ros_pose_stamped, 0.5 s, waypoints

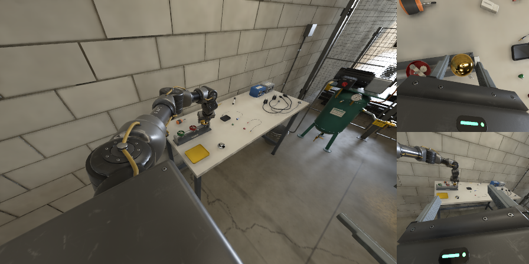R 414 -43 406, 31 95 -7, 88 -26 40, 110. L 588 681 88, 19 46 -87, 94 -35 2, 62. Camera 99 68 662, 44 61 -66, 81 -58 0
right_pose: {position: {x: 0.4143, y: -0.0433, z: 0.4062}, orientation: {x: -0.493, y: -0.541, z: -0.623, w: 0.278}}
right_gripper: {position: 0.1100}
left_pose: {position: {x: 0.5884, y: 0.6813, z: 0.0883}, orientation: {x: -0.791, y: -0.554, z: -0.217, w: 0.142}}
left_gripper: {position: 0.0621}

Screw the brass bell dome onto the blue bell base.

right_pose: {position: {x: 0.4143, y: -0.0431, z: 0.4062}, orientation: {x: -0.493, y: -0.541, z: -0.623, w: 0.278}}
left_pose: {position: {x: 0.5875, y: 0.6812, z: 0.0878}, orientation: {x: -0.829, y: -0.495, z: -0.225, w: 0.132}}
left_gripper: {position: 0.0511}
